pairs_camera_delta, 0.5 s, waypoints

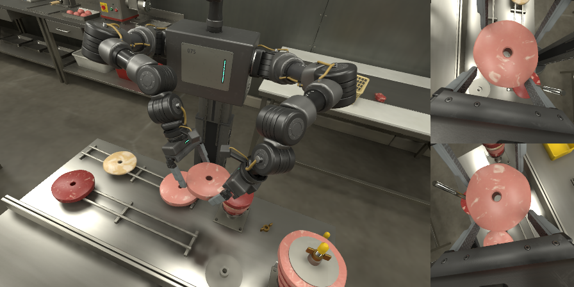R -62 85 724, 33 85 41, -55 53 -65, 105. L 26 128 686, -49 45 74, 54 -51 67, 104. Base. Camera 841, 9 -75 -66

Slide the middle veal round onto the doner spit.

R: position x=+100 y=-63 z=-11 rotation rx=-0.5 ry=-4.5 rz=-4.7 grip=-1 | L: position x=+98 y=-70 z=+0 rotation rx=+1.3 ry=-4.6 rz=-3.7 grip=-2 | base forward=+0 left=+0 turn_left=+0.0
